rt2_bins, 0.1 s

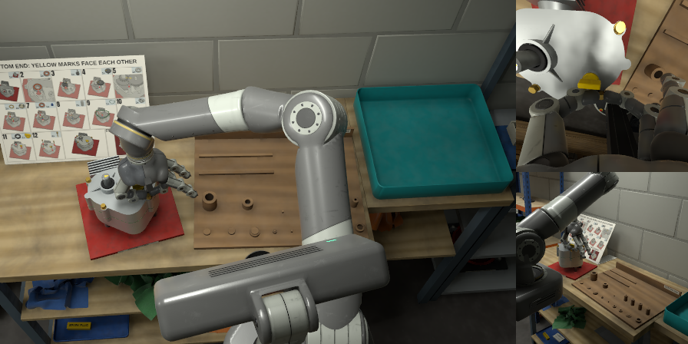R 555 292 160, 0 0 -100, 14 -99 0, 5, tips 0 -16 157, 30 105 171, 0 12 159, -30 105 171. Base. Camera -229 240 1441, 52 -15 -84, -21 -98 4

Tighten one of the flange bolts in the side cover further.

0 128 128 130 128 128 130 255 128 124 129 128 129 127 128 134 130 128 128 128 128 128 128
